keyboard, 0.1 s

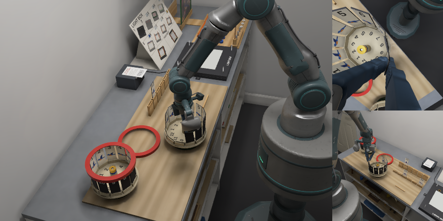R 17 1017 1059, 10 99 5, 21 2 -98, 2. Base. Camera 1175, -5 65 76, 100 7 0

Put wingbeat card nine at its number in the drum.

> x2
